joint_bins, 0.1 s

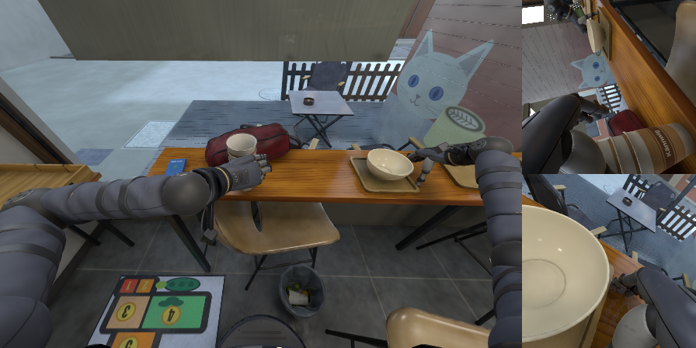R joints 47 53 -13 53 64 -70 -18, 616 -579 1018, 1 14 -99, 100 -6 0, 96, tips 14 -12 123, 20 106 124, 4 106 126, -12 107 122, -28 105 102. L joints 71 41 -74 138 25 -71 -4, 486 45 1147, 83 14 -54, -16 99 0, 96, tips 15 12 123, 21 -104 125, 4 -106 125, -13 -107 122, -28 -104 102. Torso joints 780. Base. Head 0 45. Camera 132 -1 1494, 71 0 -71, 0 -100 0

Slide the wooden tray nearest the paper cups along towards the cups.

122 130 124 141 129 130 140 255 128 128 128 128 128 128 128 128 128 128 128 128 128 128 128 128 128 128 128 128 128 128 255 128 128 128 128 128 128 128 128 128 128 128 128 128 128 128 128 128 128 128 128 128
